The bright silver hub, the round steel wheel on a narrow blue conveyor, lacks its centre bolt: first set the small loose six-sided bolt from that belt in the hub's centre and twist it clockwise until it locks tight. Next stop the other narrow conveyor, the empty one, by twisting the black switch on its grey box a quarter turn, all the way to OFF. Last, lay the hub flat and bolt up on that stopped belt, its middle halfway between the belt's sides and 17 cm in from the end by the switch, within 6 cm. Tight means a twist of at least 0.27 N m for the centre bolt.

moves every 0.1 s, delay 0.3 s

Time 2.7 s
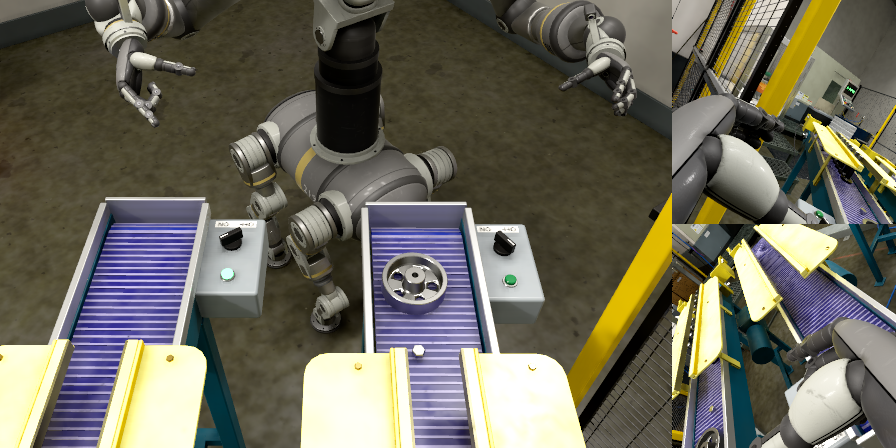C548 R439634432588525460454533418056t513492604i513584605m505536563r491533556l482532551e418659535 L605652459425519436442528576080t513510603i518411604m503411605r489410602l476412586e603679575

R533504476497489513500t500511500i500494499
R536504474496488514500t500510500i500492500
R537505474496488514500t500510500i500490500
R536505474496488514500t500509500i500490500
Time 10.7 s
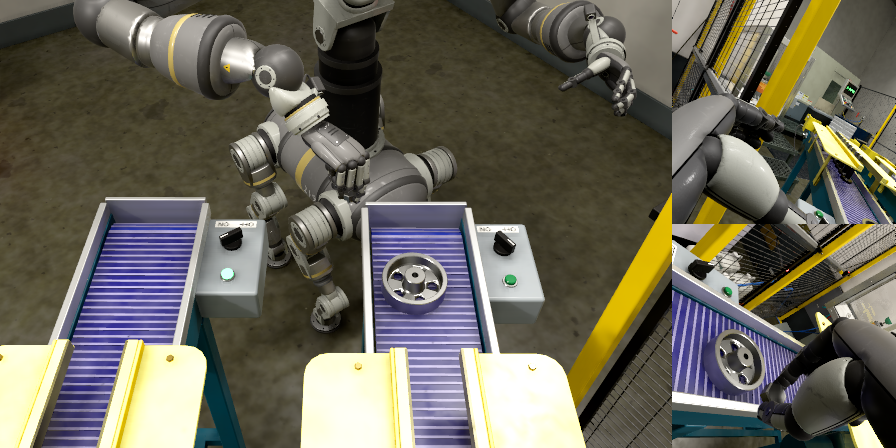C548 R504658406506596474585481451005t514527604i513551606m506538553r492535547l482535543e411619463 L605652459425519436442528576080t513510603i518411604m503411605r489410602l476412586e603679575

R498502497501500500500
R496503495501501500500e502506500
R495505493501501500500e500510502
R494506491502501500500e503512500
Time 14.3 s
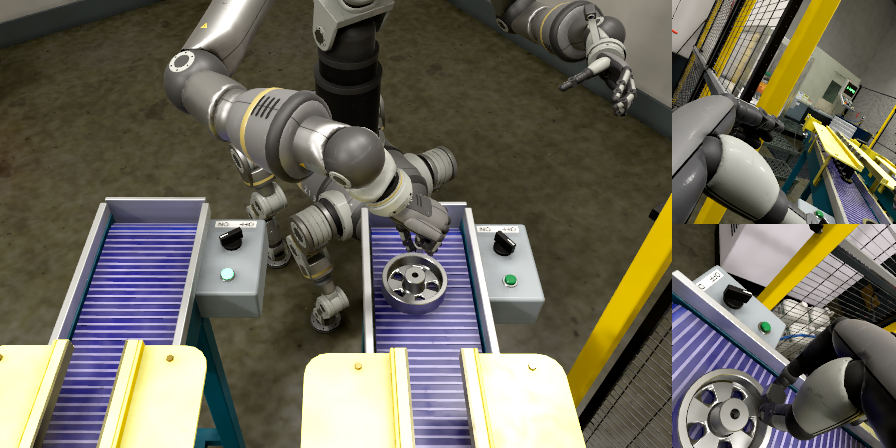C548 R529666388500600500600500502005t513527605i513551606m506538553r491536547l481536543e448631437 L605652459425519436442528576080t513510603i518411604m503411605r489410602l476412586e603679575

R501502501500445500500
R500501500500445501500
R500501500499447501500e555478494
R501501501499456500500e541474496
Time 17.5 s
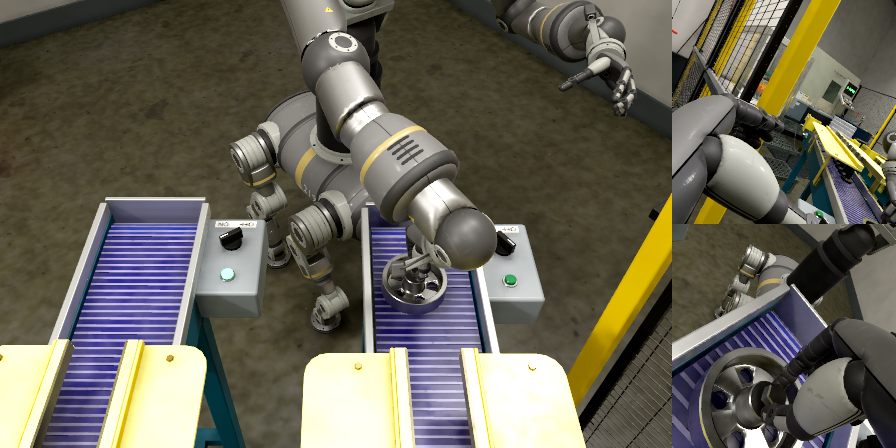C548 R529681389500600500486500599005t510527604i514551606m506538553r491536547l481536543e499621431 L605652459425519436442528576080t513510603i518411604m503411605r489410602l476412586e603679575

R501501499500552499500
R500501500500552500500
R500501500500553500500t508518494e445491509
R500501500500552499500
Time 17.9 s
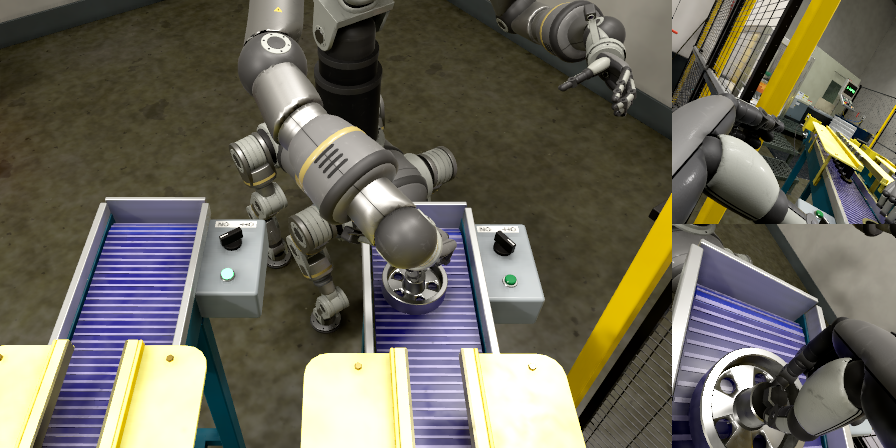C548 R529681389500600500558500581005t509527604i514550606m506538553r491536547l481536543e478619428 L605652459425519436442528576080t513510603i518411604m503411605r489410602l476412586e602679575

R500501500500546499500
R500501500500540500500e476484507
R500501500500537500500t509519493
R499501501500533500500
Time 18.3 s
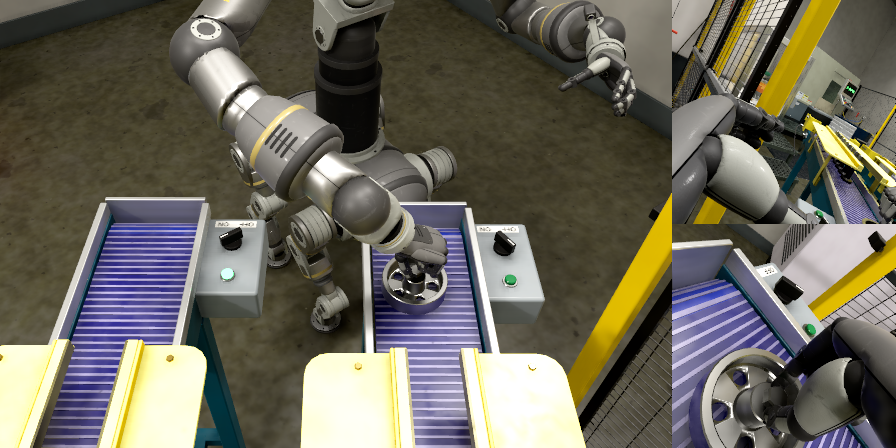C548 R530681388500600500600500510005t509526604i514550605m506538553r491536547l481536543e451615432 L605652459425519436442528576080t513510603i518411604m503411605r489410602l476412586e603679575

R499501501500529500500
R500501501500527501500
R500501501500528501500t510519493
R500501500500529501500
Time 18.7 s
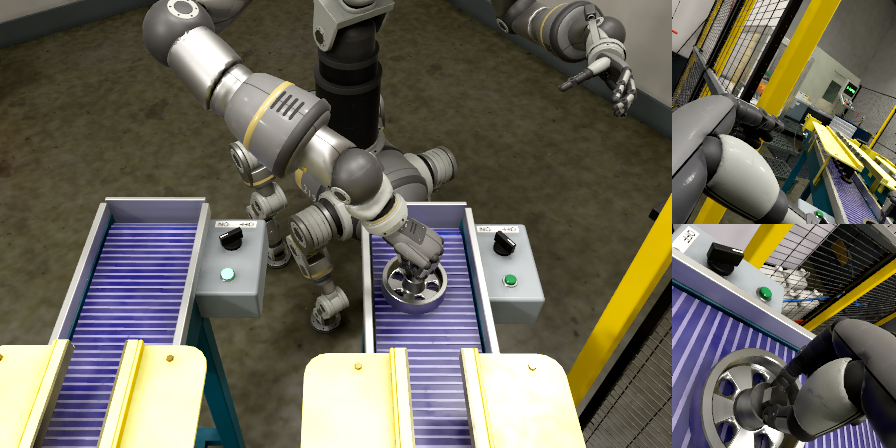C548 R529681389500600500594500466005t510527604i514550605m506538553r491536547l481536543e446609434 L605652459425519436442528576080t513510603i518411604m503411605r489410602l476412586e603679575

R500501499500531500500
R500501499499533500500
R500501499499540501500
R500501499500548501500
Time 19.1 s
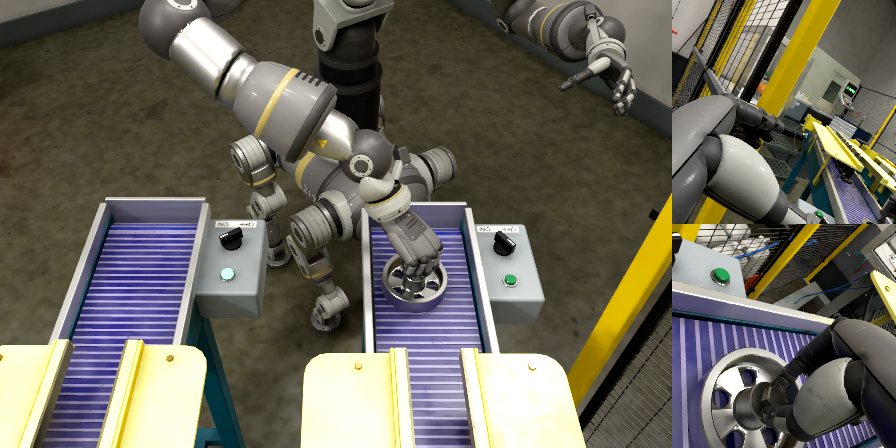C548 R529681389500600501571500430005t511526604i514550605m506538553r491536547l481536543e446606434 L605652459425519436442528576080t513510603i518411604m503411605r489410602l476412586e603679575

R501501499500552501500
R501501499500553501500e541504488
R501501499500553502500
R501501499500553502500
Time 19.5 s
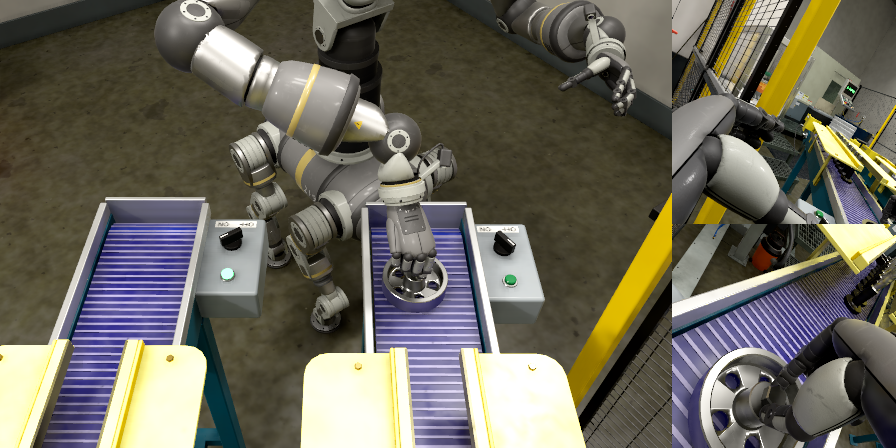C548 R529681389501600501506501400005t512526605i514550605m506538553r491536547l481536543e454611431 L605652459426519436442528576080t513510603i518411604m503411605r489410602l476412586e603679575

R500501499500553501500e544509495
R500501499500553501500
R500501499500553502500t509520493i502484494
R500501499501553502500e538513501
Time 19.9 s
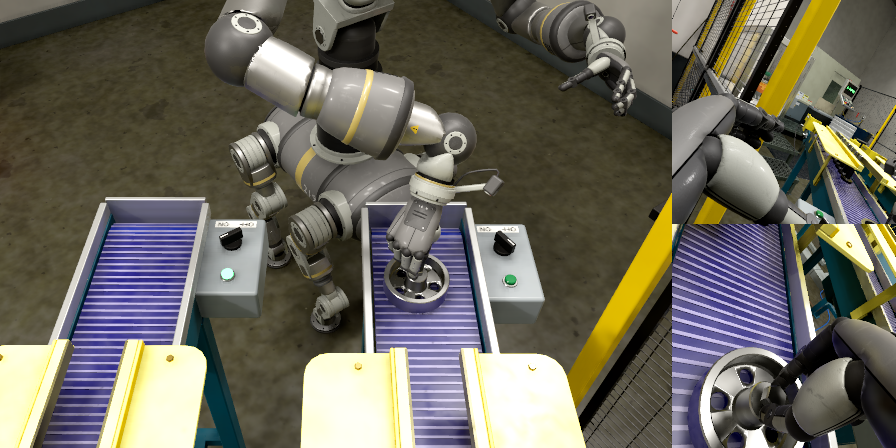C548 R530681389502600500434501425005t512526605i514550605m506538553r491536547l481536543e472613428 L605652459426519436441528576080t513510603i518411604m503411605r489410602l476412586e603679575

R500501499501553501500
R499501500501552501500e532505504
R499501501501542501500e527497503
R499501500500530501500e519495503
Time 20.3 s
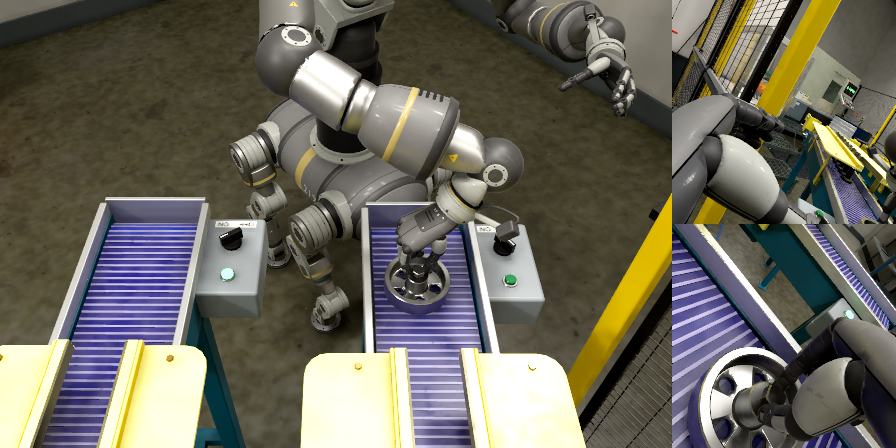C548 R530681388501600499400501494005t514526605i513550605m506538553r491536547l481536543e487618428 L605652459425519436441527576080t513510603i518411604m503411605r489410602l476412586e603679575

R499501500500517500500
Rt505520493i503485494
R499501500501501500500
hold
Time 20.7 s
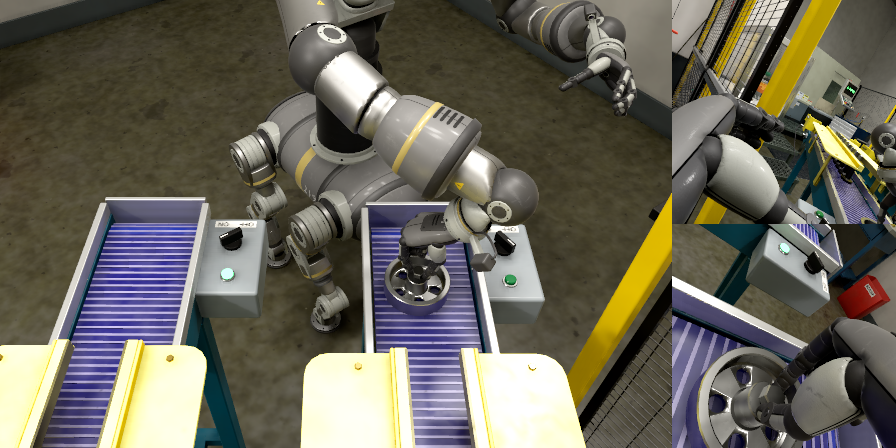C548 R530681389500600499408500540006t515525605i513549605m506538553r491536547l481536543e495617429 L605652459426519436441528576080t513510603i518411604m503411605r489410602l476412586e603679575

R500500500500500500500
hold
Rt503520492
hold
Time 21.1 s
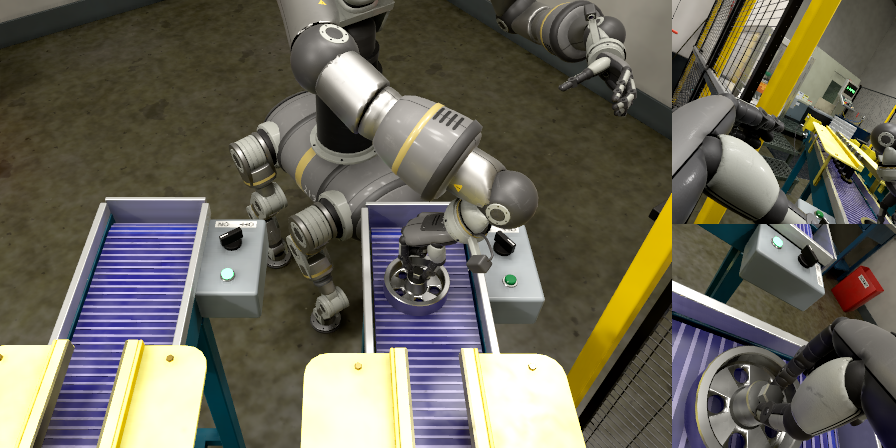C548 R530681389500600499409500541006t516525605i515549605m506538553r491536547l481536543e495617429 L605652459425519436442528576080t513510603i518411604m503411605r489410602l476412586e603679575

hold
hold
Rt503519493
hold
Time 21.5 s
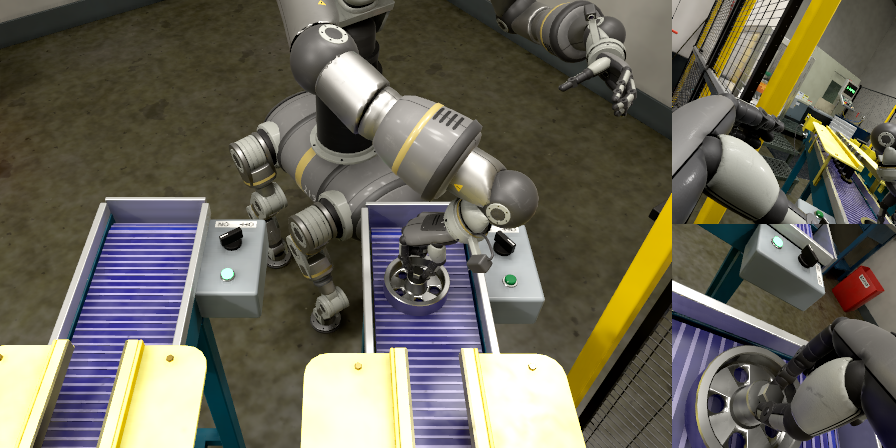C548 R530681389500600499409500540005t516526605i515550606m506538553r491536547l481536543e495617429 L605652459425519436442528576080t513510603i518411604m503411605r489410602l476412586e603679575

hold
Rt501511497i500491497
R499501499t500501500i500499500
R498501499501500500500t500499500i500501500
